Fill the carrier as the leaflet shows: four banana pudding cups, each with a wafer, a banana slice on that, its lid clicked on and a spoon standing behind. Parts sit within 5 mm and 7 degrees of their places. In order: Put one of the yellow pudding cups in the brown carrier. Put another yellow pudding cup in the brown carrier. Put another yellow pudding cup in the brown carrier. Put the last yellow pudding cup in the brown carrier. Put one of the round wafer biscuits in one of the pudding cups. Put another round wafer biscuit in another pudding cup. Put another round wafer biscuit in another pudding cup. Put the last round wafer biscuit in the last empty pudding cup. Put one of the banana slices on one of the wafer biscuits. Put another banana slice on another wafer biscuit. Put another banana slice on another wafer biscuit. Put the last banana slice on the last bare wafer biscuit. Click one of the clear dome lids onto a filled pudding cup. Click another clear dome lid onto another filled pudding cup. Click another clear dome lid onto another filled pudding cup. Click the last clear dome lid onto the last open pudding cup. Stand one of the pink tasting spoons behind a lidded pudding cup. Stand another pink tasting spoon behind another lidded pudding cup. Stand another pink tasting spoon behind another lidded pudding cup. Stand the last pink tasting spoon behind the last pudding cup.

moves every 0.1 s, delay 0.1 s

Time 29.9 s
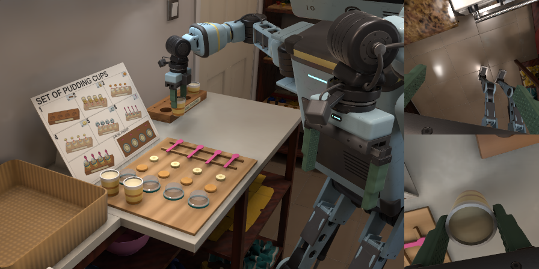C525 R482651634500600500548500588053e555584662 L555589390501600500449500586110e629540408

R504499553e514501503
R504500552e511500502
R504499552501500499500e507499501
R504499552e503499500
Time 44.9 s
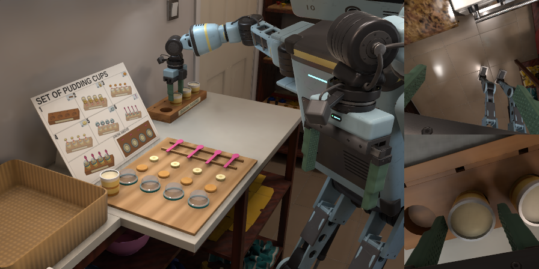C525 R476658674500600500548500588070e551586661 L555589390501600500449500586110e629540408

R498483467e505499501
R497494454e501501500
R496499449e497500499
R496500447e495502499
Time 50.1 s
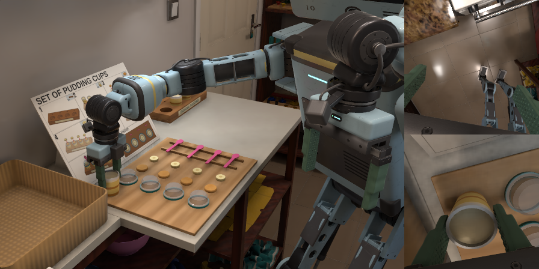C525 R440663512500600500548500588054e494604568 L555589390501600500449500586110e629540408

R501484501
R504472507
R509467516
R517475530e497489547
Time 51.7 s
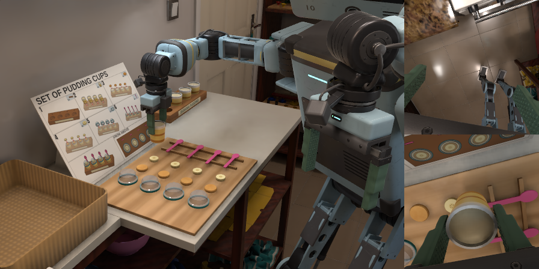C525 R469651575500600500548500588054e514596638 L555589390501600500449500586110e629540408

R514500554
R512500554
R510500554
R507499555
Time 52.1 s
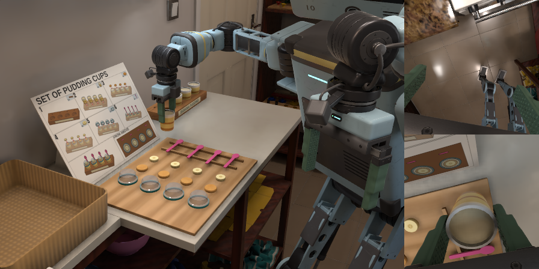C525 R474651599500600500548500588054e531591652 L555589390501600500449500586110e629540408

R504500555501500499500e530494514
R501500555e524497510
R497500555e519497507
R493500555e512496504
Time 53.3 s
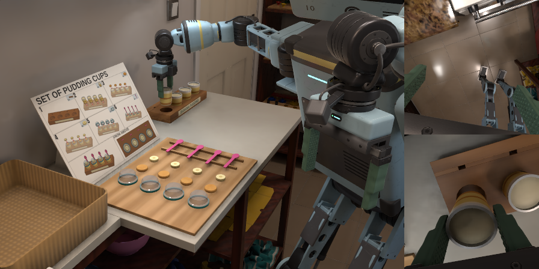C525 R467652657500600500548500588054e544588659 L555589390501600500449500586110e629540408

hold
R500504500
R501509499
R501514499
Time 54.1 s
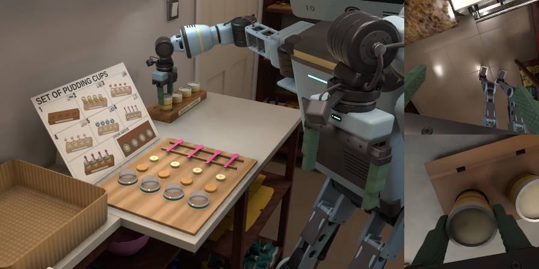C525 R467660656500600501548499588054e543588658 L555589390501600500449500586110e629540408

R501510500
R500505500
hold
hold
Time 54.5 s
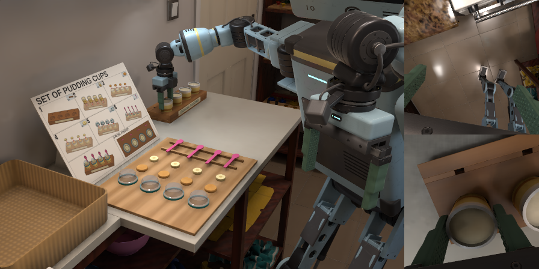C525 R467664656500600500548500588054e542588658 L555589390501600500449500586110e629540408

R500501500
R500501500500500500510
hold
hold
hold
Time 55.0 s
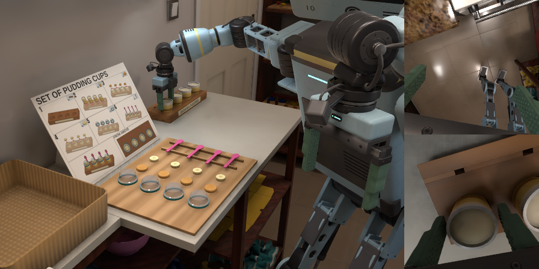C525 R467664656500600500548499588064e542588658 L555589390501600500449500586110e629540408

R500499500
R500493500
R500485499
R501475496
R503469491
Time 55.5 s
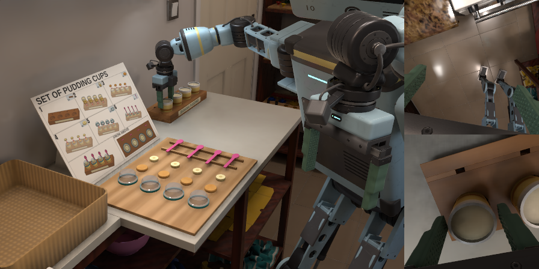C525 R467660656500600500548499588064e543587658 L555589390501600500449500586110e629540408

R507478477
R511492462e509500503
R514500452e505503502
R515503448499500500487
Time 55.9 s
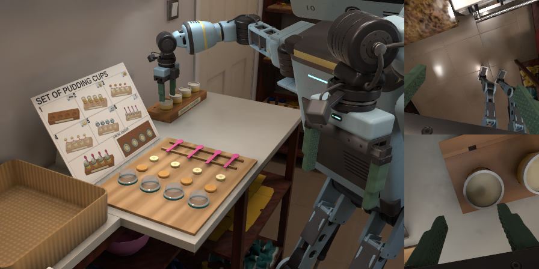C525 R471652646500600501548499588064e546587659 L555589390501600500449500586110e629540408

R515504448
R516505448
R516504447
R515504447
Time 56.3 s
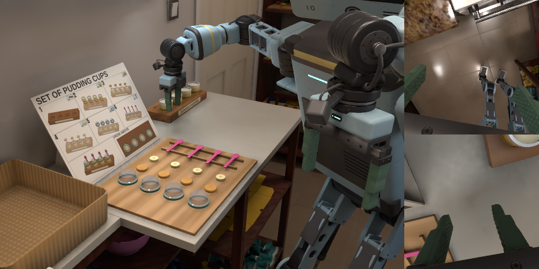C525 R478654624500600500548500588051e546587659 L555589390501600500449500586110e629540408

R515504448
R515504448
R516504448
R516504447
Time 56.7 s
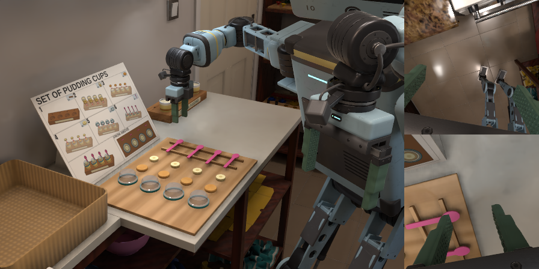C525 R486655601500600500548500588051e539588656 L555589390501600500449500586110e629540408

R515504447
R515504448
R516504448
R516504448e464512470
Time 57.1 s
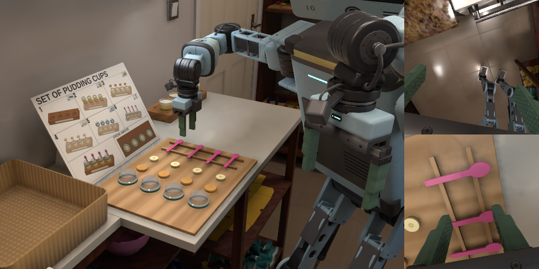C525 R493657578501600501548499588051e525593648 L555589390501600500449500586110e629540408

R516504448499500501500
R515503447
R516504447
R516504448
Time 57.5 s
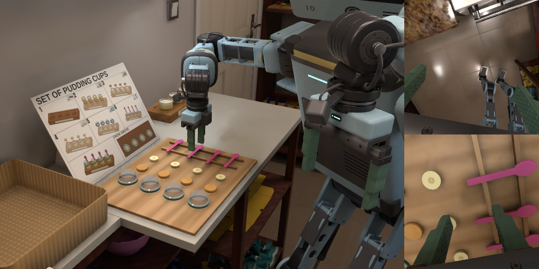C525 R502659553500600500548500588051e506601627 L555589390501600500449500586110e629540408

R516504448e472511449
R515504448
R514504450
R513503455
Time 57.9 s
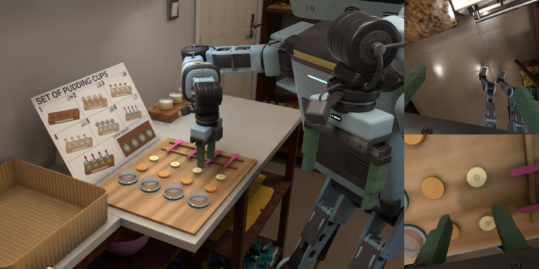C525 R509660530500600500548500588051e496606603 L555589390501600500449500586110e629540408

R510502468
R507502480
R503502491
hold
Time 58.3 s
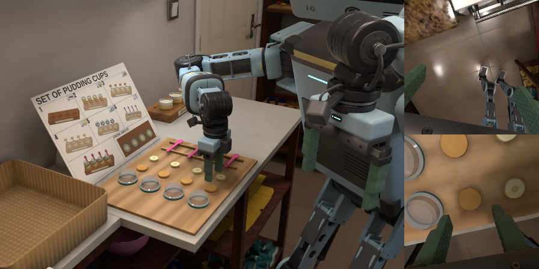C525 R514661518500600501548500588051e494608592 L555589390501600500449500586110e629540408

hold
hold
R499504502
R497509504
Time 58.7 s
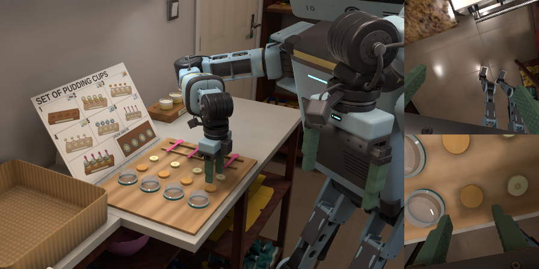C525 R513662518500600500548500588051e494609593 L555589390501600500449500586110e629540408

R496517505
R496523505e503506506
R497520503
R499513501
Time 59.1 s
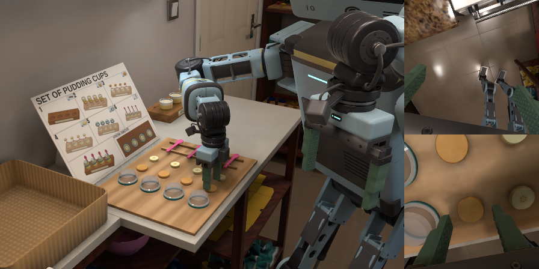C525 R512670520500600500548500588051e495611595 L555589390501600500449500586110e629540408

R501507500
hold
hold
R500500500500500500482
hold
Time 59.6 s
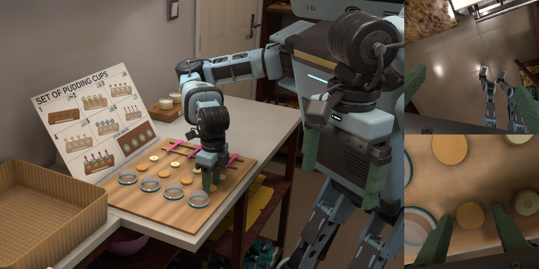C525 R512672520500600500548500588051e496612595 L555589390501600500449500586110e629540408

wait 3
R500500500500500500496
hold
hold
R499493501
R499485504
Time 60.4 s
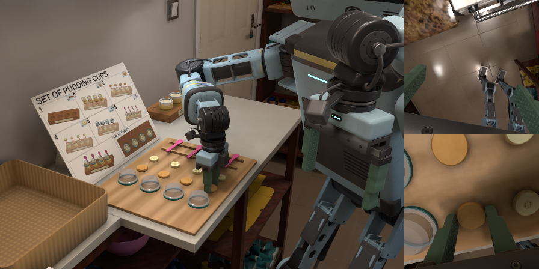C525 R512672520500600500548500588036e496612595 L555589390501600500449500586110e629540408

R498477514
R497474528
R495481542
R494491551
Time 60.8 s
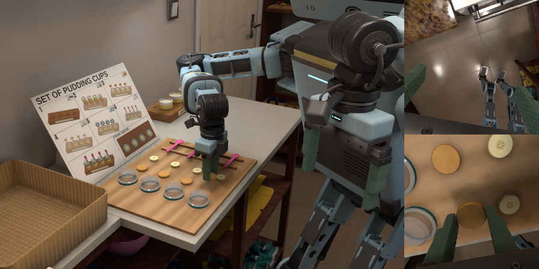C525 R511663526500600500548500588036e496608602 L555589390501600500449500586110e629540408

R494496555
R494496555
R494496555
R495496554
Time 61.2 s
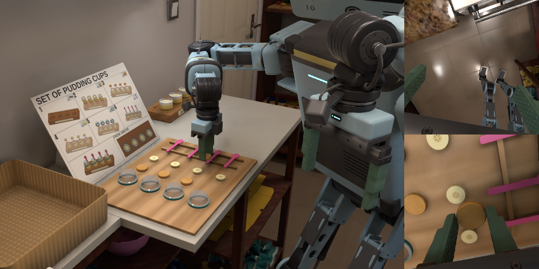C525 R507660549500600500548500588036e506602627 L555589390501600500449500586110e629540408

R495497555
R495497555
R495496555
R495496555501500500500e547483528
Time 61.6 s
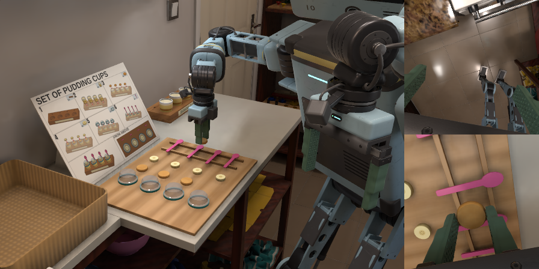C525 R504658576500600499548501588036e530591651 L555589390501600500449500586110e629540408

R496496555e548485524
R496496555e546487518
R496496555501500499500e544487515
R497497555e539489510
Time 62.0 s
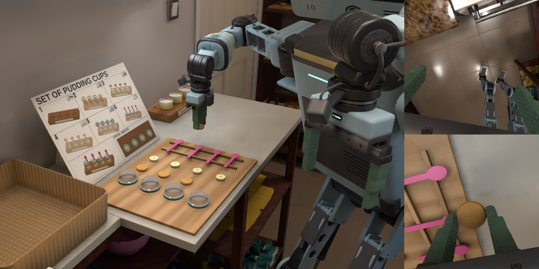C525 R502657597500600500548501588036e546586659 L555589390501600500449500586110e629540408

R496496555e537490508
R496496555e532491505
R497497555e528493503
R497496555e523495502
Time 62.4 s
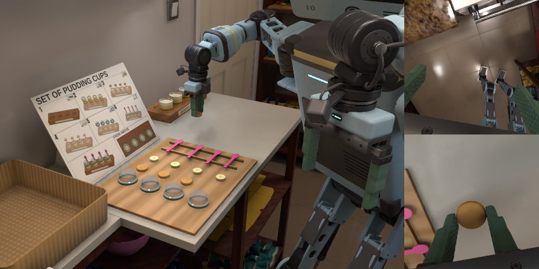C525 R499656621500600500548500588036e562582663 L555589390501600500449500586110e629540408

R497496555e519496501
R498496555e513497500
R498497555e510500500
R498496555e506502501
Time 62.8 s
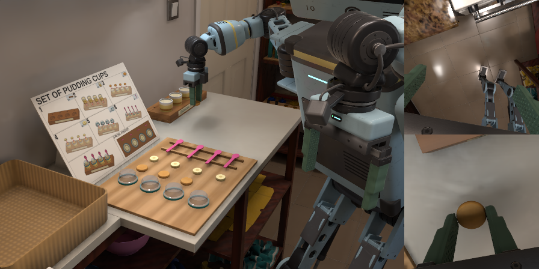C525 R497654648500600500548500588036e571581664 L555589390501600500449500586110e629540408

R499497554
R498496555
R498496555
R499496554
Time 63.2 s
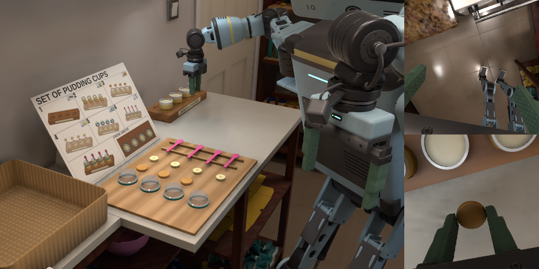C525 R496653670500600500548500588036e572581664 L555589390501600500449500586110e629540408

R500497555e486508500
R499497555e479510500
R499497551e476509499
R499496546501500499500
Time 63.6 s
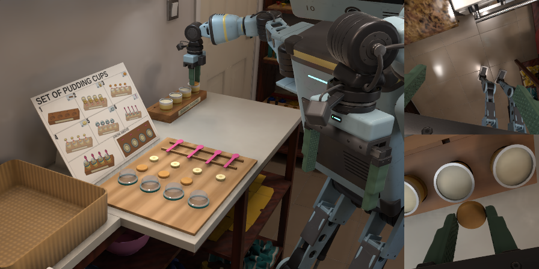C525 R495651694500600500548500588036e565584664 L555589390501600500449500586110e629540408

R499497534
R499499521
R499500510
hold
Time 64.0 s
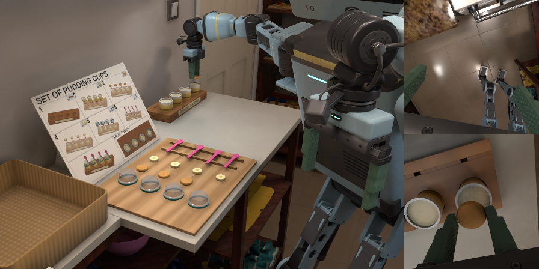C525 R494650710500600500548500588036e554587662 L555589390501600500449500586110e629540408

hold
hold
R500504500
R500509500
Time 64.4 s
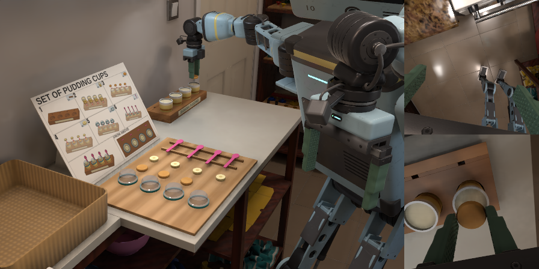C525 R494650710501600501548499588036e554587662 L555589390501600500449500586110e629540408

R499513500
R500515499
R500513499
R500508500
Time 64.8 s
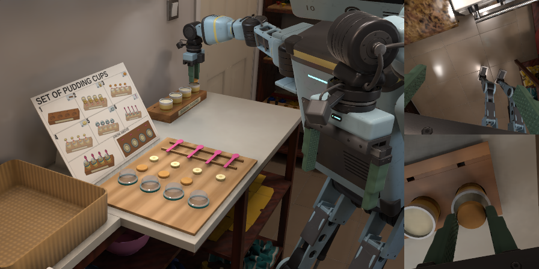C525 R494656710501600501548499588036e554589662 L555589390501600500449500586110e629540408

hold
R500501500
hold
hold
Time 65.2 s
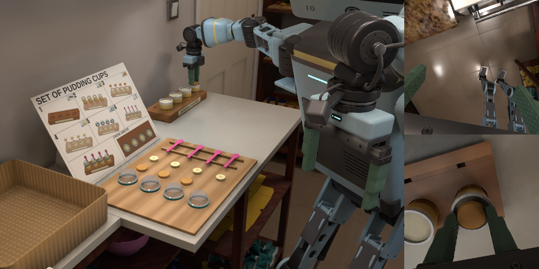C525 R494657710501600501548499588036e553589662 L555589390501600500449500586110e629540408

hold
hold
R501500501
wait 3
R500500500499500500510
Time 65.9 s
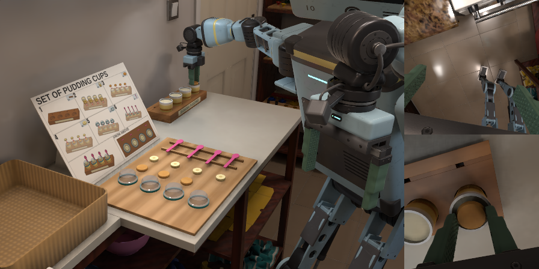C525 R494657710501600501548499588036e553589662 L555589390501600500449500586110e629540408

R500500500499500500508
hold
hold
R500496500
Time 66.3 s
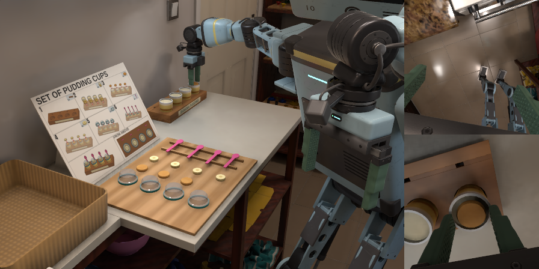C525 R495657710501600500548500588044e553589662 L555589390501600500449500586110e629540408

R500490500
R500485493500500500507
R500483482
R499487469
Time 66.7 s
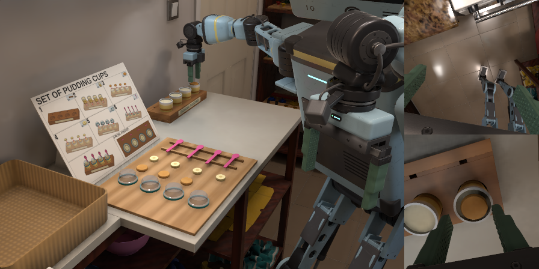C525 R494653708500600500548500588051e555588662 L555589390501600500449500586110e629540408

R499496457501500500500
R499502449
R499504447
R498504447e515496500
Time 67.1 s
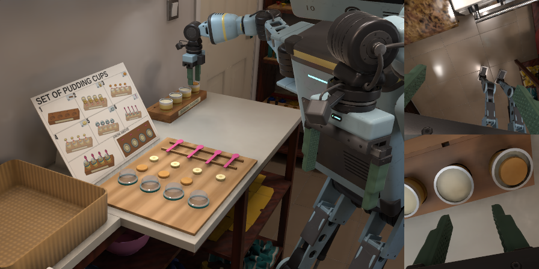C525 R495651689501600501548499588051e566583664 L555589390501600500449500586110e629540408

R498504446e510498500
R499504446e506499500
R499504447499500500500
R498504447
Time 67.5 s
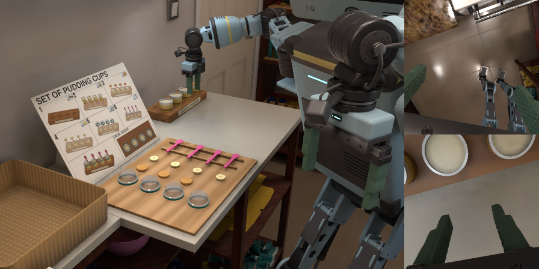C525 R495653662500600501548499588051e570581664 L555589390501600500449500586110e629540408

R498505447
R498505447
R499504447e487504500
R499504447499500501500e483507499
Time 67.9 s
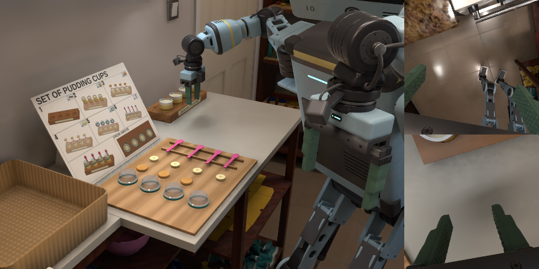C525 R495654642501600501548499588051e567580663 L555589390501600500449500586110e629540408

R499504447e479506498
R499504447e475506497
R498504447e470508495
R498504447e466510493
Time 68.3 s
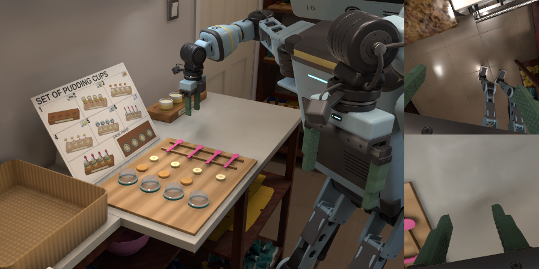C525 R495656616500600500548500588051e555584662 L555589390501600500449500586110e629540408

R499503447
R499503447
R499505447
R498504447
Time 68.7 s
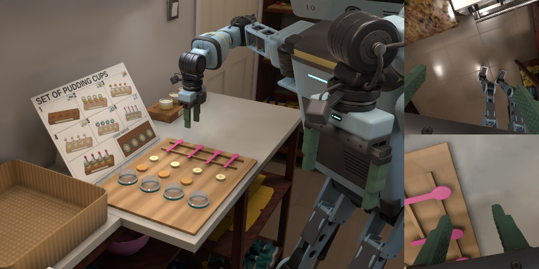C525 R495657595500600500548499588051e542587658 L555589390501600500449500586110e629540408

R499504447
R499503447
R499504447
R498504447
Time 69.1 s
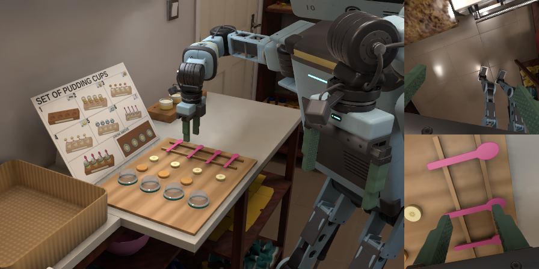C525 R496659572500600501548499588051e523594646 L555589390501600500449500586110e629540408

R498504447e462513460
R499504447
R499503447
R499503449499500500500
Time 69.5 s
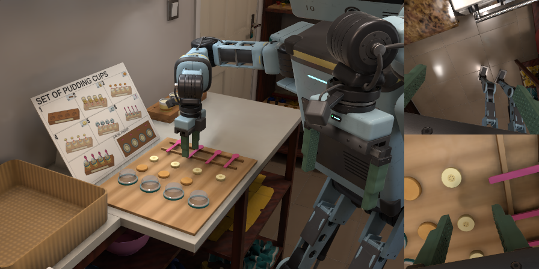C525 R496660549501600501548499588051e507601628 L555589390501600500449500586110e629540408

R499504452
R500503461
R500502474
R499501486
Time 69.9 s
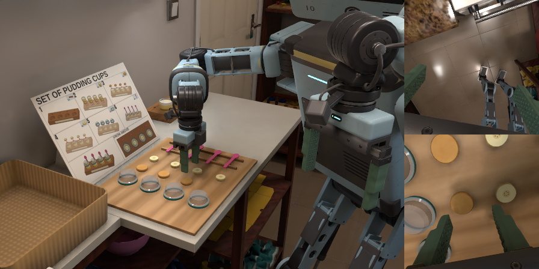C525 R496662530501600501548499588051e498606609 L555589390501600500449500586110e629540408

hold
hold
hold
R498505501
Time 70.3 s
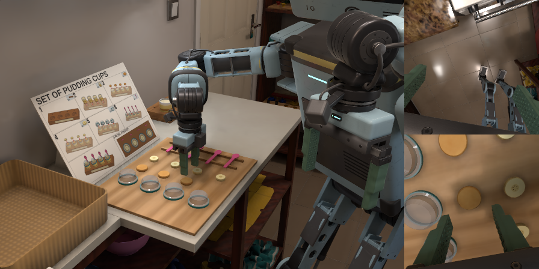C525 R496662528501600500548500588051e497606605 L555589390501600500449500586110e629540408

R496510502
R496518502
R496522502e501505500
R498520501
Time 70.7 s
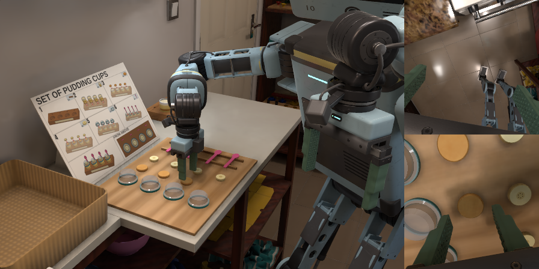C525 R494667528501600500548499588051e497608606 L555589390501600500449500586110e629540408

R499513500
R500507500
hold
hold
